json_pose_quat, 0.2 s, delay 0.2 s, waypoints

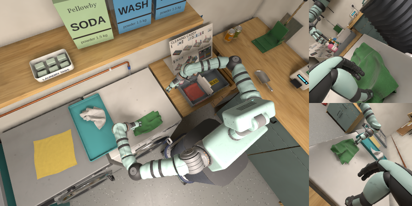R 482 -25 153, 1 3 -100, 12 99 3, 50, tips 13 8 105, 17 71 106, 3 71 105. L 426 329 32, -1 -14 -99, 6 99 -14, 34, tips 13 -16 105, 18 -63 106, 3 -62 105. Base. Camera 132 453 1234, 29 -26 -92, -59 -80 4
{"right": {"position": [0.482, -0.025, 0.153], "rotation": [0.002, 0.058, 0.998, 0.014], "gripper": 0.050, "thumb": [0.013, 0.008, 0.105], "index": [0.017, 0.071, 0.106], "middle": [0.003, 0.071, 0.105]}, "left": {"position": [0.426, 0.329, 0.032], "rotation": [0.002, -0.031, -0.997, 0.068], "gripper": 0.034, "thumb": [0.013, -0.016, 0.105], "index": [0.018, -0.063, 0.106], "middle": [0.003, -0.062, 0.105]}, "base": [0.000, 0.000, 0.000]}

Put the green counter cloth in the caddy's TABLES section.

{"right": {"position": [0.474, 0.049, 0.145], "rotation": [0.002, 0.056, 0.998, 0.011], "index": [0.018, 0.070, 0.106], "middle": [0.003, 0.070, 0.106]}, "left": {"position": [0.427, 0.335, 0.055], "rotation": [0.004, -0.031, -0.997, 0.072], "gripper": 0.050, "thumb": [0.013, -0.008, 0.105], "index": [0.018, -0.071, 0.106], "middle": [0.003, -0.071, 0.106]}}
